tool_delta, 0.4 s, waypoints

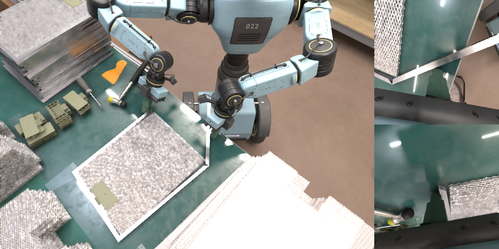R -161 825 570, -36 86 -36, 71 0 -70, 0. L 103 826 456, -17 97 -18, 68 25 69, 0. Camera 842, 0 86 52, 100 0 0

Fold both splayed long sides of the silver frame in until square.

R504515498501501503502 L535503499496506503500
